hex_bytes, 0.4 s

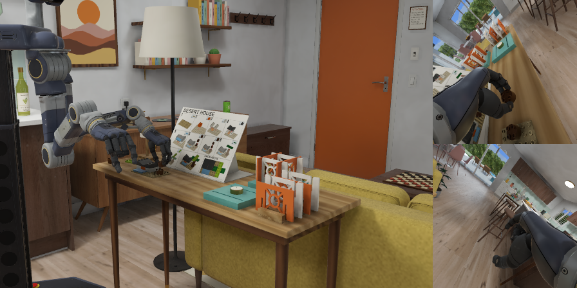R -255 311 1236, 32 89 -31, 64 -45 -62, 46, tips 15 5 123, 15 89 124, 6 43 74, -10 40 66, -21 39 59. L -226 444 1811, 18 98 -5, -78 17 60, 24, tips 15 -27 124, 24 -66 125, 6 -66 125, -10 -43 56, -22 -42 51. Base. Camera 523, 0 20 98, 100 0 0

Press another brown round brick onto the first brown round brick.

80480280480080080083D800800800800800800800800800800800800800800800633A617F064F8D692BE78800800800800800800800800800800800800800800800800800800
